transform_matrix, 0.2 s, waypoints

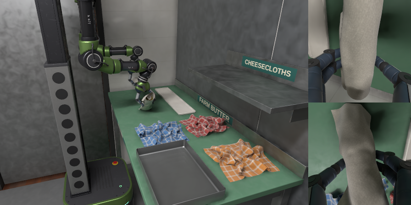R 364 -138 881, 24 0 -97, 97 0 24, 47, tips 0 -32 145, 12 33 146, -12 31 146. L 386 175 921, 29 0 -96, -96 -1 -29, 49, tips 0 32 145, 12 -34 146, -12 -33 147. Base. Camera 36 -1312 1393, 28 88 -39, 95 -31 -1
right matrix: -0.006 0.970 0.243 0.364 1.000 0.005 0.005 -0.138 0.003 0.243 -0.970 0.881; gripper: 0.047; thumb: 0.000 -0.032 0.145; index: 0.012 0.033 0.146; middle: -0.012 0.031 0.146
left matrix: 0.008 -0.957 0.289 0.386 -1.000 -0.008 0.000 0.175 0.002 -0.289 -0.957 0.921; gripper: 0.049; thumb: 0.000 0.032 0.145; index: 0.012 -0.034 0.146; middle: -0.012 -0.033 0.147
base: 0.000 0.000 0.000

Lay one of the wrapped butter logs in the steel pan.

right matrix: -0.005 0.973 0.231 0.365 1.000 0.004 0.007 -0.137 0.006 0.231 -0.973 0.864; gripper: 0.032; thumb: 0.000 -0.009 0.138; index: 0.012 0.014 0.142; middle: -0.012 0.014 0.142
left matrix: 0.007 -0.961 0.277 0.386 -1.000 -0.007 0.003 0.175 -0.001 -0.277 -0.961 0.920; gripper: 0.034; thumb: 0.000 0.008 0.138; index: 0.012 -0.015 0.142; middle: -0.012 -0.014 0.142
